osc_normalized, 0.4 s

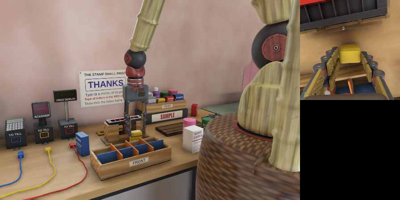R 512 -8 874, 1 -1 -100, -46 -89 0, 46. Camera -69 573 1179, 64 -74 -22, -75 -66 1

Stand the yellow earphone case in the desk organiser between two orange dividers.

[-0.037, 0.050, 0.331, -0.003, 0.001, 0.045, 0.36]
